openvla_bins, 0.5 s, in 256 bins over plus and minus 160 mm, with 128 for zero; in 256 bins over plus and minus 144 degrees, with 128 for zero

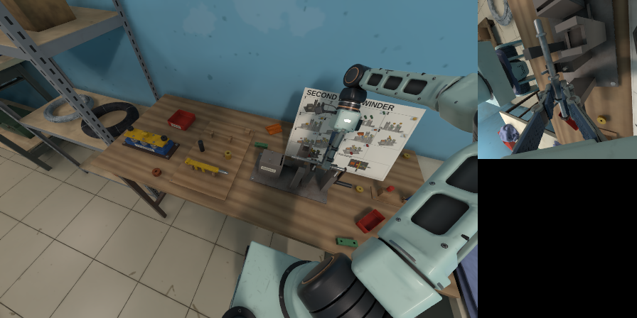R 312 12 621, -20 92 33, 28 -26 92, 14. Base. Camera 642, 0 -60 -80

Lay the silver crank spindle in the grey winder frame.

131 130 130 129 128 128 0 128 128 128
